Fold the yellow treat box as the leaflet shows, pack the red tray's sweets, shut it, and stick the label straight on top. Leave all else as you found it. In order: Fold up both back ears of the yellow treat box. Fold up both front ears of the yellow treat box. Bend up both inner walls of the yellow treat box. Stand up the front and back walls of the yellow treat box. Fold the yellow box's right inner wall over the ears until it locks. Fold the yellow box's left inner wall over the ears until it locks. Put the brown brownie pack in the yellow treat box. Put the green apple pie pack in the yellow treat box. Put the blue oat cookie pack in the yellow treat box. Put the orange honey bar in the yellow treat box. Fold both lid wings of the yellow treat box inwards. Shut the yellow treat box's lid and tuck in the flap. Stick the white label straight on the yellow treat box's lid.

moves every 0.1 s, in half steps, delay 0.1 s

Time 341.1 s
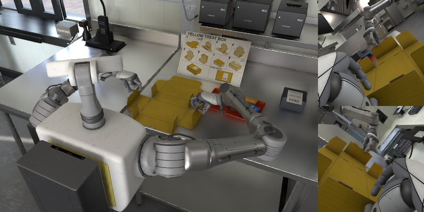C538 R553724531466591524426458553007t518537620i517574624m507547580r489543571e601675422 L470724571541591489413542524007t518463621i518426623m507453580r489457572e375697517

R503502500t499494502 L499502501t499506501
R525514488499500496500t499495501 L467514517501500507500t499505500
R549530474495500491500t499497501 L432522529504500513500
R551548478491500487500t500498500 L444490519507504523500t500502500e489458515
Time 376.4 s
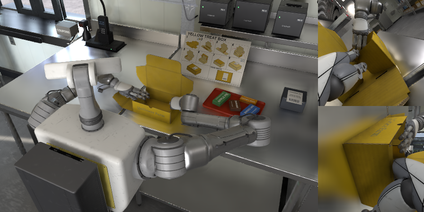C538 R536731541541568561412513545041t516534634i525592635m506590635r489588632e595673437 L465742566540591489416541536040t530395601i529344603m505334610r481344605e374702515

hold
Ri499496501m500499500
Rt500510497i499491500m500496499r500498500 Li501512511
Rt502520492i499484499m500492499r500496499
Rt502525489i499481497m500491498r500495499
Rt501517492i499482498m500492499 Li501510510
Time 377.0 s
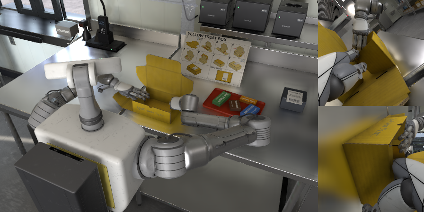C538 R535731541541568561412513545025t518547629i525589635m506588635r489586631e595674437 L465742566540591489416541536039t530395601i529346605m505334610r481344605e374702515

Rt499509497i499482498m500492499r500496500 Li501511511
Rt498503500m500492499r500496500 Lr500510510
Rt498502500i498483497m500492498r500496500 Li502511511
Rt499505499i499485497m500494499r500496500
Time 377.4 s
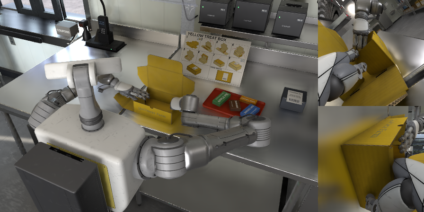C538 R536731540541567562411512545006t521559625i525582635m506581634r489581631e595674436 L465742566540591489416541536039t530395601i526346605m505334610r484344605e374702515

Rt499505498r500496500 L497518497i504510511r497510510
Rt499506498 L495486494502502517500i505510511
Rt499507497i499485497m500494499r499497500 L492448491500504521500i505509510r496509510e492452518
Rt499507497r499497500 L500418492502504523500i506509508r497508508
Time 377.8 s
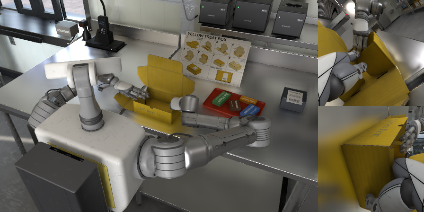C538 R536731541541567562411513545005t521559626i525580635m506580634r489578631e595674436 L465739566536592489415538536037t530395601i527349609m505334610r482349611e374701515

Rt500509495 L516404494505504517500i503503502r499500500
Rt500511494r500497500 L536400495506502513500i499494494r501494494
Rt500511494 L547406498508500509500i497492492r501492492
Rt500511494i499486497 L554410500510500508500i497492492r501493493
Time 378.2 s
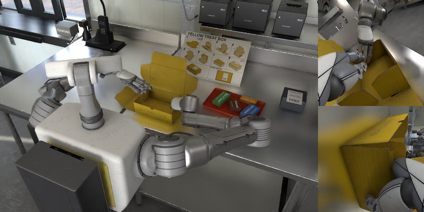C538 R536731541542566562412513545005t520558627i525579635m506578634r488576631e595674436 L468721565526596491412528539036t531395601i531351611m505334610r480349611e374690520

Rt500511494 L552414501508500506500
Rt500512494 L535442500506500503500i500497497r500498498
Rt500512493 L514476498i500499499
Rt500512493
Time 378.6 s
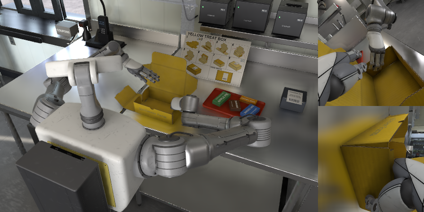C538 R536731541542566562412513545004t520558627i525579635m506578634r488576631e595674436 L477707566522597495411522540039t530395601i529345605m505334610r481344606e380682525

Rt500512493
Rt500513493
Rt500513493
Rt500513493
Rt500513492 L499500499
Rt500513492
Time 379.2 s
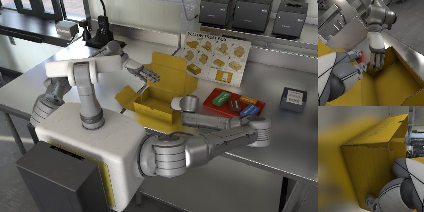C538 R536731541542566562412513545004t520558627i525579635m506578634r488576631e595674436 L477707566523597495411523540039t530395601i529345605m505334610r481344606e380682525

Rt500513492
Rt500513492
Rt500514492
Rt500514492 Lt499502502i500501501
Rt500514492 Lt495520518i499509510m500506506r501502502
Rt500514492 Lt488555534i498519518m501518515r503511510
Rt500514492 Lt482591532i496536526m501531520r505519516
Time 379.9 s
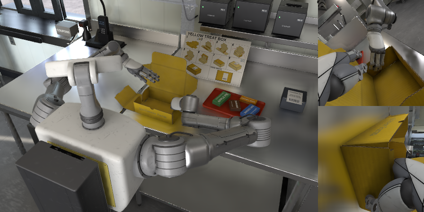C538 R536731541542566562412513545004t520558627i525579635m506578634r488576631e595674436 L477707566523597495411523540042t529399605i529347607m505336611r481344606e380682525

Rt500514492 Lt484591516i497528518m501538517r506533520
Rt500514492 Lm501533510r505530515
Rt501515492m500496500 Li499510504m500521504r503517508
Rt501515492 Lt498514497m500510502r501510503
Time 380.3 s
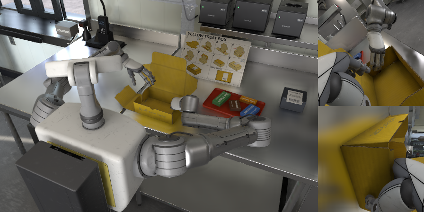C538 R536731541542566562412513545004t520558627i525579635m506578634r488576631e595674436 L477707566523597495411523540101t511496636i525381632m506377633r488376628e380682525

Rt501515491r501497499 Li500505502
Rt501516491m500495499 L520500490503498506500t500500499i500509502m500505501r500508501
Rt501516491 L561500469509496516500t501493500i500511501m500507500r500508501e538484515
Rt501516490 L599498451516494523500t502490501i500512501m500510500r500510500
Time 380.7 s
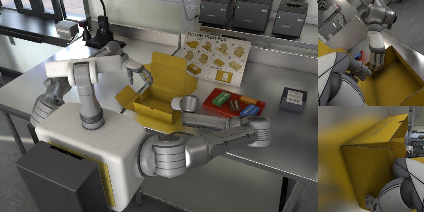C538 R536731541542566562412513545004t520558627i525579635m506578635r489576631e595674436 L478708566522598496411521540104t509509633i525389635m506388635r489387631e381682525

Rt501516490 L612496444519492524500t502490500i500511500m500510500r500511500
Rt501516490 L612494447516494518500t502490500i500510500m500511500r500511500
Rt501516490 L610494451514496509500t502490500i500510500m500511500r500511500
Rt501516490 L611496456511498503500t502490500i500510500m500511500r500511500
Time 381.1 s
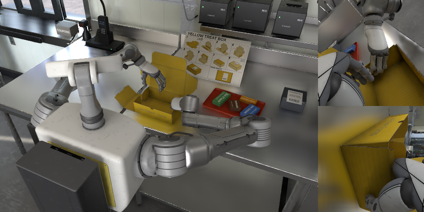C538 R536731541542566562412513545004t521558627i525579635m506578635r489576631e595674436 L498708556506600507407503537077t511496634i525404636m506400635r489400631e395678529

Rt501516490 L610498457510500499500t502489500i500510500m500511500r500511500
Rt501517490 L610498460510502496500i500504500m500505500r500505500
Rt501517490 L610498460510502493500t500497500i500503500m500505500r500505500
Rt501517489 L607506460509502495500t500502500m500501500r500503500
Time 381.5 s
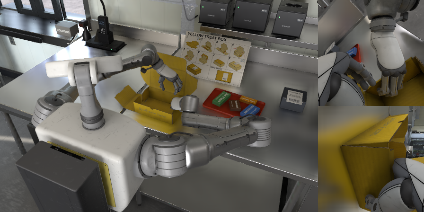C538 R536731541542566562412513545004t521559627i525579635m506578635r489576631e595674436 L520707548505599514407499537053t513483634i525416636m506413635r489413631e414677530

Rt501517489 L598528459507502496500t500496499i500505499m500503499r500503500
Rt501517489 L575538470t500500501i500501500m500501500r500501500
Rt501517489 L539526483504500496500t500498500i500501500r500501500
Rt501517489 L509506495t500492500i500504500m500503500
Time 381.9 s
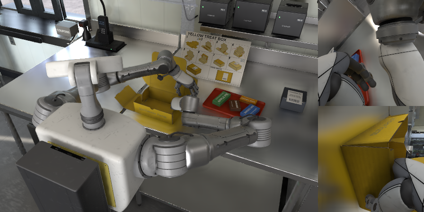C538 R537731541541566562412513545004t521559627i525579635m506578635r489576631e595674436 L540712541507598518408499538048t513481634i525419635m506416635r489416631e430679527

Rt501517489 Lt500499500i500499500m500501500
Rt501517489r500497500
Rt501517489i499486498
Rt501518489
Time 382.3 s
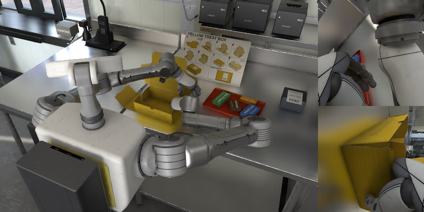C538 R537731541542566562412513545004t521559627i525579635m506578635r489576631e595674436 L541713541508598520407500538046t514480634i525418635m506417635r489416631e431680526

Rt501518488
Rt501518489i499485497r500496499
Rt501518488
Rt501518488
Rt501518488
Rt501518488
Rt501518488
Rt501518488
Rt501518488 L497498500
Rt501518488 L496498501
Rt501518488
Rt501518488
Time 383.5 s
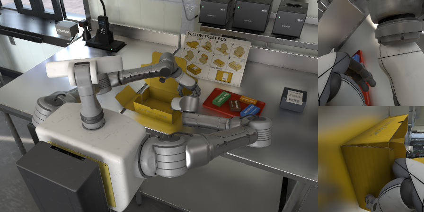C538 R537731541541566562412513545004t521559627i525580636m506578635r489576632e595674436 L541713541508598520407500538048t513481634i525417635m506417635r489416631e431680526

Rt501518488
Rt501518488 L499500499
Rt501518488 L497510497
Rt501518488 L499524496
Rt501518488 L499528496500502500500
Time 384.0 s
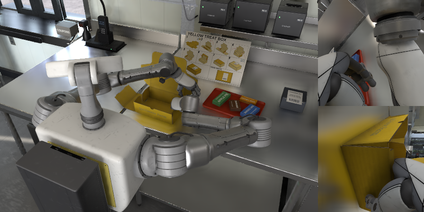C538 R537731541541566562412513545004t521559627i525580636m506578635r489576632e595674436 L541714541508598519407500538048t513481634i525417635m506417635r489416631e431681526

Rt501518488 L497524497
Rt501518488 L496518498
Rt501518488 L497516500
Rt501518488r500497499 L496522501
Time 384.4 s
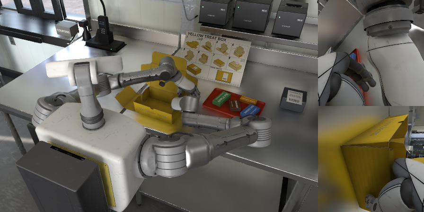C538 R537731541542566562412513545004t521559627i525580636m506578635r489576632e595674436 L541718541508598520408500539048t513482634i525417635m506417635r489416631e430683526

Rt501518488 L496530501
R500504497499500499500t501518488 L493538501
Rt501518488 L491544502
Rt502518488m500493498 L491544502
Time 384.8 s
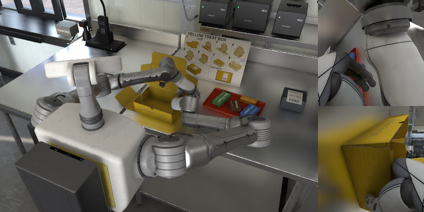C538 R537731541542566562412514545004t521559626i525580636m506579636r489577632e594674436 L541719541507597521408498539048t513482634i525417635m506417635r489416631e431683525

R500502500t502518488
Rt502518488
Rt502518488
Rt501515491i498485497m499494498r500497500
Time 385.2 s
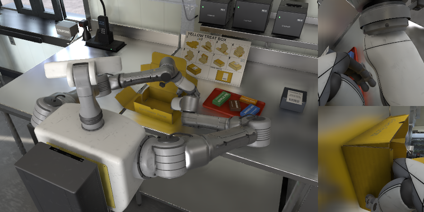C538 R537731541542566562412514545004t521559626i525580636m506579636r489577632e594674436 L541719541506597522408497539048t513481633i525417635m506417635r489416631e431683525

Rt500509496i499489498m499496499r500498500
Rt499504498i499491498m500497499 Lt500501502
Rt499501500i500492499m500498499
R501502499t498499501i499493499
Rt498499501i499494499
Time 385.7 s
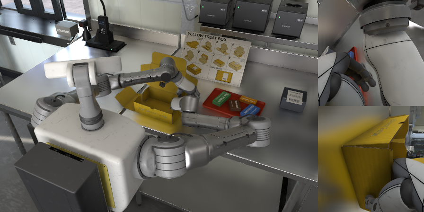C538 R536731541542566562412514545006t520557627i525580636m506579636r489577632e594674436 L541719541506597522408497539047t513481634i525417635m506417635r489416631e431683525

Rt498498501m500499500
Rt498497501i500495499
Rt498497501 L491546502t499502501
Rt498494503i500494499m501498499r500497499 L490550504
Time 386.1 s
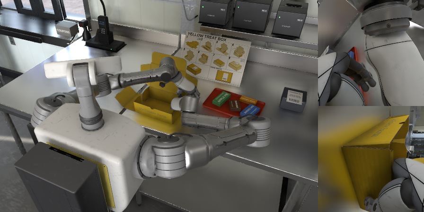C538 R536732540542566562412514545009t520554629i524580636m506579636r489577632e594674436 L540719541506597522408497539047t514480634i525417635m506417635r489416631e431683525

Rt498495502i500494499 L488554505
Rt498497502 L487558506t499504502
Rt499499500m500498499 L488560505
Rt499500500 Lt499506502
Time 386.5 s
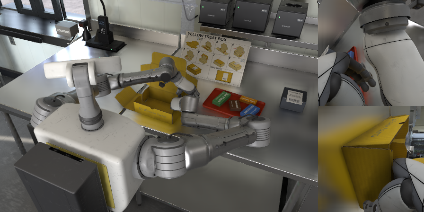C538 R536731540542566562412514545014t518549632i525580636m507579635r489576632e594674436 L540719541506597523408496539045t514478634i525417635m506417635r489416631e431683525

Rt499500500 Lt499507502
R500502503t499500500 L501502504500500500500t499508502
Rt499500500 Lt498508502
R503500500t499500500i500496499 L503500503t498509501
